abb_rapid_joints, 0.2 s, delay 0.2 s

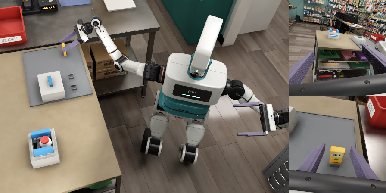R joints 137 141 -45 85 -125 96 -32, -101 -823 84, 41 -72 -56, -87 -50 -1, 67. L joints 23 64 28 118 -39 77 -6, 332 219 277, 22 -97 -13, -90 -25 35, 128. Torso joints 241. Base. Camera 1237 -182 1471, -61 -4 -79, -19 98 10
T_ROB_R: MoveAbsJ [137.1,140.8,-44.5,85.1,-124.7,96.3,-31.6], vmax, fine, tool0;
T_ROB_R: g_MoveTo 66.9;
T_ROB_L: MoveAbsJ [22.7,63.7,27.5,118.0,-39.1,76.6,-5.7], vmax, fine, tool0;
T_ROB_L: g_MoveTo 128.0;
Set_torso [240.8];
Set_base [0.0,0.0,0.0];

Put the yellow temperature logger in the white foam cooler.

T_ROB_R: MoveAbsJ [137.8,141.2,-45.1,85.7,-124.7,95.7,-31.8], vmax, fine, tool0;
T_ROB_R: g_MoveTo 26.9;
